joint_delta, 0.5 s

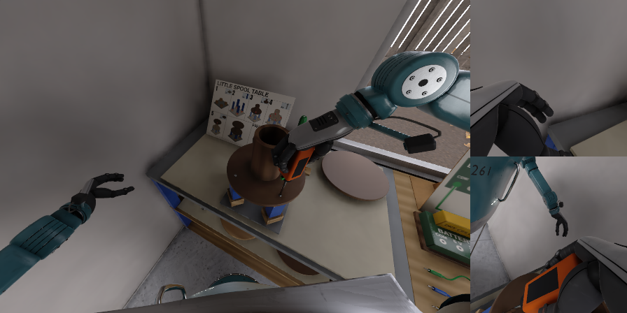R joints 85 67 -65 131 111 -67 -21, 335 -165 338, 1 5 -100, 11 99 5, 34, tips 1 22 123, 23 67 124, 6 75 126. L joints -19 56 -1 121 5 -31 118, 456 344 156, 58 -58 -57, -71 -71 0, 57, tips 15 -11 124, 21 -83 125, 4 -83 125. Torso joints 367. Base. Head -6 48. Camera 127 -8 621, 66 -7 -74, -10 -99 0

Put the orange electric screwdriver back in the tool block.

R493467510452554447384486t527544481i498478492m498479492 L499499501500499500500500t500500500i500501500m500500500 E501500
